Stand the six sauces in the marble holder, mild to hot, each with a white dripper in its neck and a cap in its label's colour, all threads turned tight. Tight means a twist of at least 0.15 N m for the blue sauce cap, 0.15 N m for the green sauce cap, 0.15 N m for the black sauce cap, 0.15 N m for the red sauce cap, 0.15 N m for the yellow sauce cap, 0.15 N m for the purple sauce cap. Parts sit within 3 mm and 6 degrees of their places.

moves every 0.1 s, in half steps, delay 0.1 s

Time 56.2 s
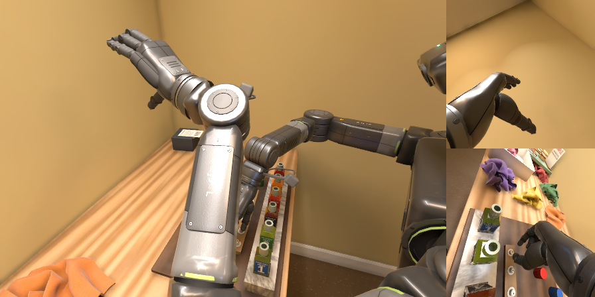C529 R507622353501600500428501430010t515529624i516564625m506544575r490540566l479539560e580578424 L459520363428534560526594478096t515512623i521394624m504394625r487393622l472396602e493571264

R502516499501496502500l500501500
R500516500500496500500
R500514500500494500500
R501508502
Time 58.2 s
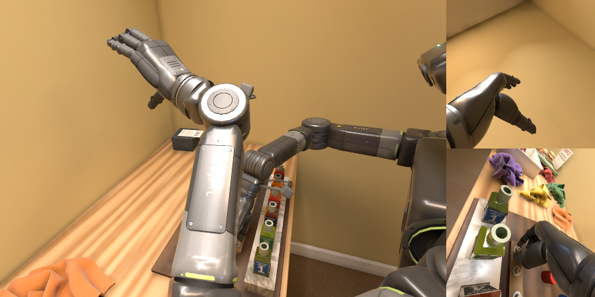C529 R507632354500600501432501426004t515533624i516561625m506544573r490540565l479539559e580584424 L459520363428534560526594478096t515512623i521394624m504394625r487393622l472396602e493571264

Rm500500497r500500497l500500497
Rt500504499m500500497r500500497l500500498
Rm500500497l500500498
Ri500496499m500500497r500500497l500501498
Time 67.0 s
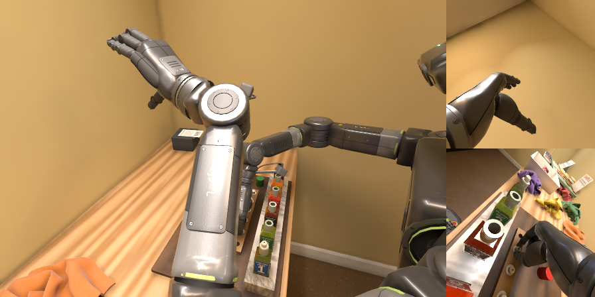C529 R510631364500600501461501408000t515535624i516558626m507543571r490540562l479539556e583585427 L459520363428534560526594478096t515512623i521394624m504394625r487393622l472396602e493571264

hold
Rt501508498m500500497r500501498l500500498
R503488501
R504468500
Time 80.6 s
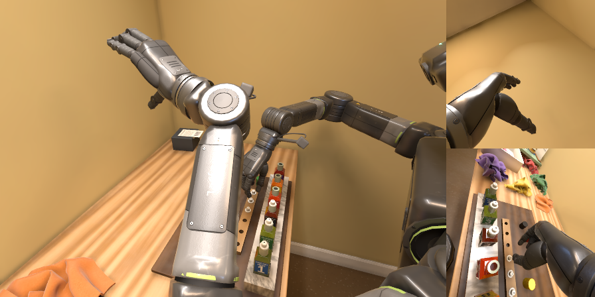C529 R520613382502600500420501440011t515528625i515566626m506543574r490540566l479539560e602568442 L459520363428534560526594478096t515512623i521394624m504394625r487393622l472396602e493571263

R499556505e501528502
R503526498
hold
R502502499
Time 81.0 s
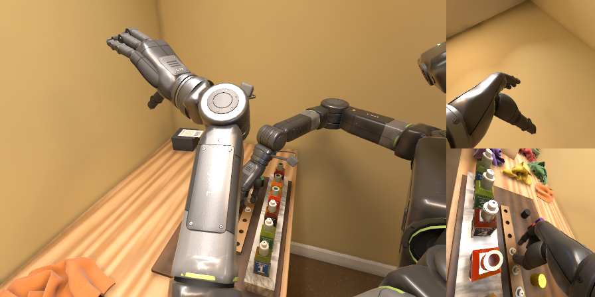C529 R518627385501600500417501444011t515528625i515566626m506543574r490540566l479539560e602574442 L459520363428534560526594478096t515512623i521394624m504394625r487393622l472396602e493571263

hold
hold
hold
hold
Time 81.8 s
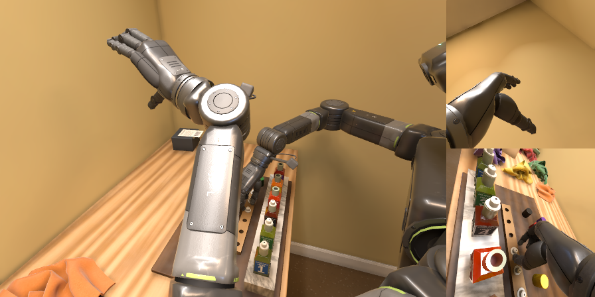C529 R518629385501600500417501444011t515528625i515566626m506543574r490540566l479539560e602576442 L459520363428534560526594478096t515512623i521394624m504394625r487393622l472396602e493571263

R502508499t501505499i501495499
R503504501t500503500i500497500
hold
hold
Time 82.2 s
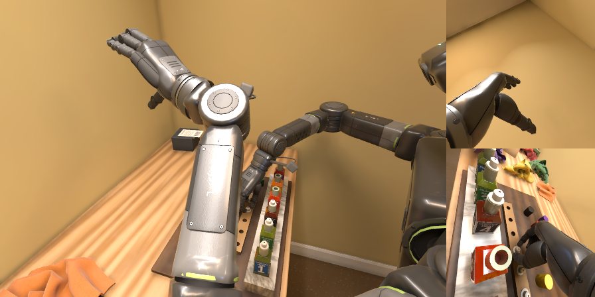C529 R518632385501600500417501444005t515532624i516562625m506543574r490540566l479539560e602577442 L459520363428534560526594478096t515512623i521394624m504394625r487393622l472396602e493571263

Rt500502500i500497500
Rt500506500i501494500
hold
Rt500506500i501493500
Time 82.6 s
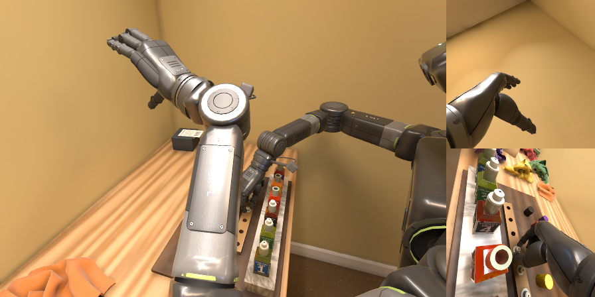C529 R518631385501600500417501444003t515534625i516560626m506543574r490540566l479539560e602577443 L459520363428534560526594478096t515512623i521394624m504394625r487393622l472396602e493571263

Rt501504498i501495498
Rt501508497i501491496m500500497r500500497l500500498
hold
Rt501510497i501491497m500500497r500500497l500500497
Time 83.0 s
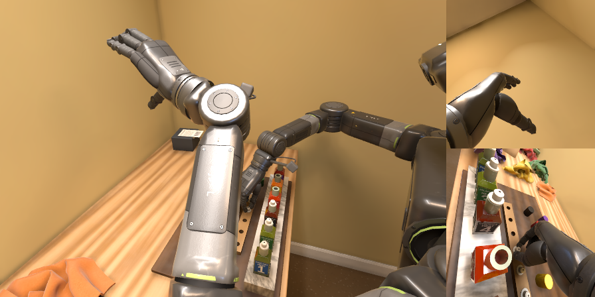C529 R518631385501600500417501444001t515535625i516558626m506543573r490540565l479539559e602578443 L459520363428534560526594478096t515512623i521394624m504394625r487393622l472396602e493571263

Rm500500497r500500497
Rm500500497l501500498
Rm500500497r500500497l501501498
hold
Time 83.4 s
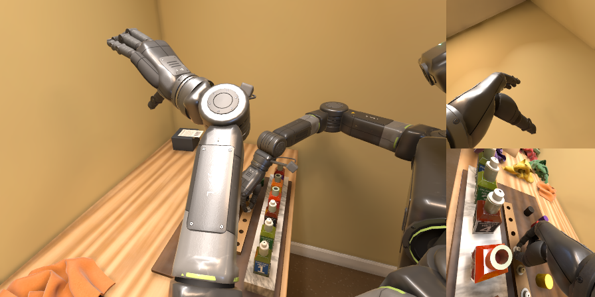C529 R518632385501600500417501444000t515535624i516558626m506543569r491540561l479540556e602578443 L459520363428534560526594478096t515512623i521394624m504394625r487393622l472396602e493571263

R502488499m500500497r499501497l500500498
R503468501
R511440498m500501498l500501498
R526416496
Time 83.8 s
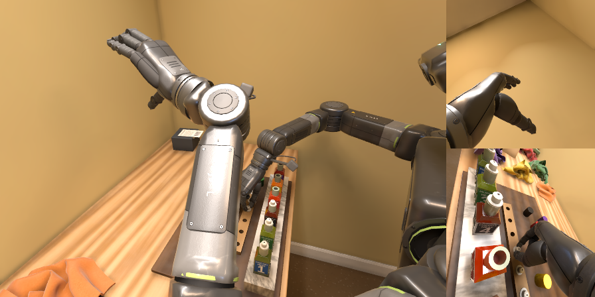C529 R518629385501600500417501444000t515535624i516558626m506544566r490541558l479540554e602576443 L459520363428534560526594478096t515512623i521394624m504394625r487393622l472396602e493571263

R541404491m500501499r500502499l500501499e524444509
R551396492
R561400489
R572410487
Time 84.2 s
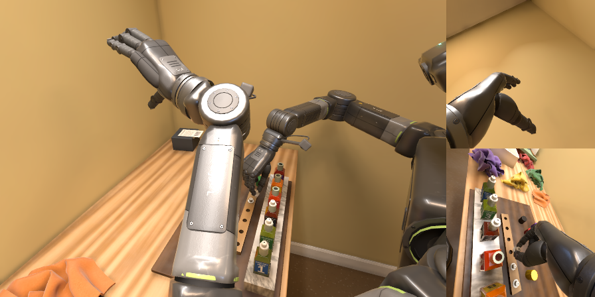C529 R525610384501600500417500444001t515535624i516558626m506545565r490542557l478541552e607566445 L459520363428534560526594478096t515512623i521394624m504394625r487393622l472396602e494571263

R564444490
R543490493
R521520497
R509518499
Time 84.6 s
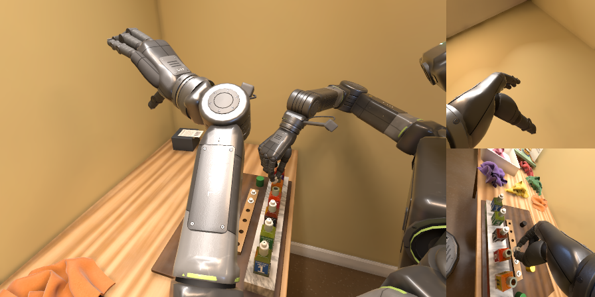C529 R537599382500600500417500444001t515535624i516558626m506545565r490543557l478541552e615560447 L460520363428534560526594478096t515512623i521394624m504394625r487393622l472396602e493571263

hold
R504500500
hold
hold
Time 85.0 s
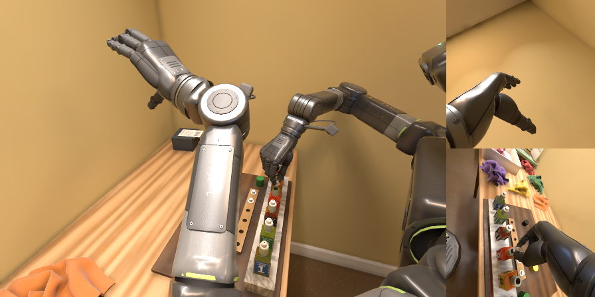C529 R538601382501600500417501444001t515535624i516558626m506545565r490543557l478541552e616562447 L459520363428534560526594478096t515512623i521394624m504394625r487393622l472396602e493571263

hold
hold
hold
hold
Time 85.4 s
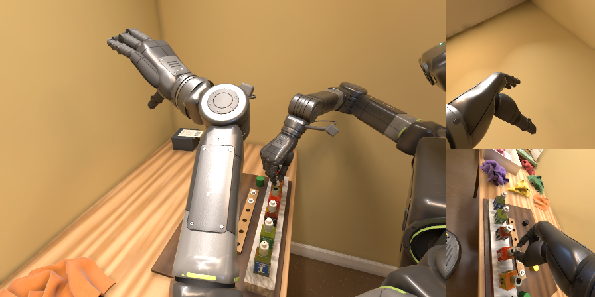C529 R538602382501600500417501444001t515535624i516558626m506545565r490543557l478541552e616562447 L459520363428534560526594478096t515512623i521394624m504394625r487393622l472396602e493571263

R502500499e499494498
R501504497
R502510499
R503514501
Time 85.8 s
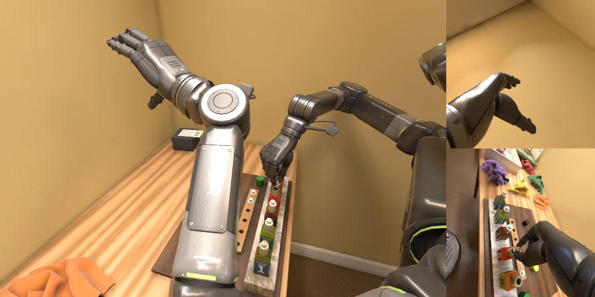C529 R538602381501600500417501444001t515535624i516558626m506545565r490543557l478541552e616561447 L459520363428534560526594478096t515512623i521394624m504394625r487393622l472396602e493571263

R503514501
R503512501
R503510501
R503506501
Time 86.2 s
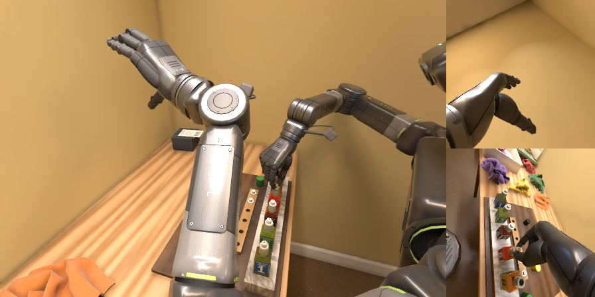C529 R538605382501600500417501444001t515535624i516558626m506545565r490543557l478541552e615563448 L459520363428534560526594478096t515512623i521394624m504394625r487393622l472396602e493571263

R503502498
hold
hold
R503500501
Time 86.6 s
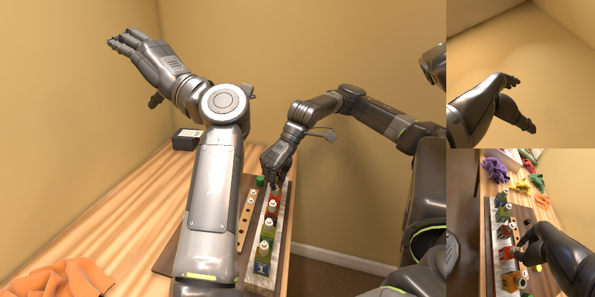C529 R538606381501600500417501444001t515535624i516558626m506545565r490543557l478541552e615563448 L459520363428534560526594478096t515512623i521394624m504394625r487393622l472396602e493571263

hold
Rt501505499i501496499
Rt500501500i500499500
Rt500499500i500501500
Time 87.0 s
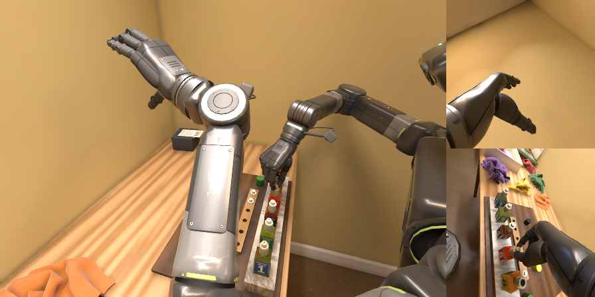C529 R538606381501600500417501444001t515535625i516558626m506545565r490543557l478541552e615563448 L459520363428534560526594478096t515512623i521394624m504394625r487393622l472396602e493571263

Rt500498500i500502500
Rt500498500i499503500
Rt500497500i499503500
Rt500494500i499507500m500500502r500500502l500499502
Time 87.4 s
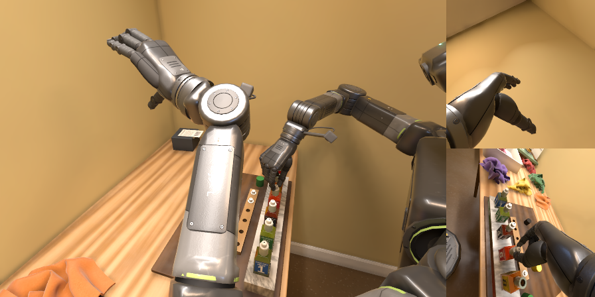C529 R538606381501600500417501444004t514533625i516559626m506545565r490543557l478541552e615563448 L459520363428534560526594478096t515512623i521394624m504394625r487393622l472396602e493571263

Ri499507500m500501504r500497504
Rt501498500i500504500m500499506r500497504l501498503
Rm500500504r500500502l501498503
R503496501i500499500r500500502l501499503
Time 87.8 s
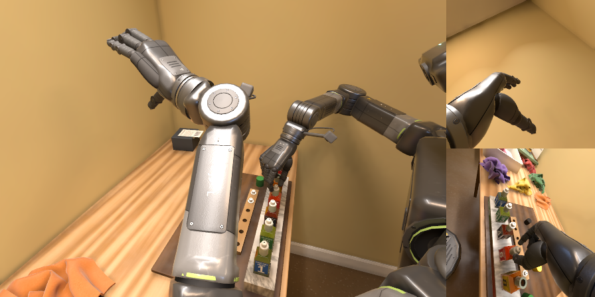C529 R538606381501600500417501444013t515528625i515567626m506545569r490540561l478540554e615563448 L459520363428534560526594478096t515512623i521394624m504394625r487393622l472396602e493571263

R503494501m500500502r500499503l500499502
R499478503r500499503l500500502
R494454509
R477470523500498500500m500500502r500500502l500500501
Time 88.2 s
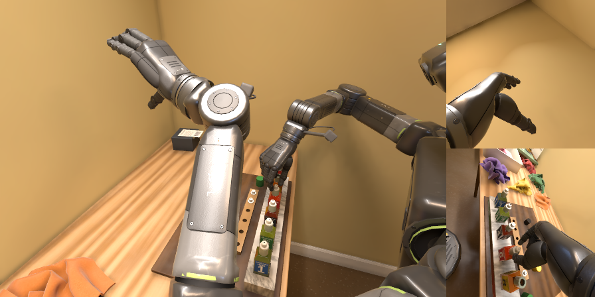C529 R538606382501600500417501444012t515528625i515566626m507545571r490540564l479538557e615563448 L459520363428534560526594478096t515512623i521394624m504394625r487393622l472396602e493571263

R451524543500496500500r500501502l500500501
R438578556500494500500e476550498
R441606557m500499501e477560497
R458600542501498502500e482556497
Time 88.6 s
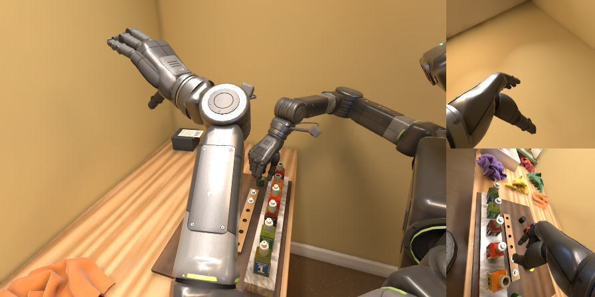C529 R529608389501600500419501442011t515528625i515566626m507544574r490540566l478539559e612567447 L459520363428534560526594478096t515512623i521394624m504394625r487393622l472396602e493571263

R475582524501498502500e486546497
R488552512
R496524505
R501508502
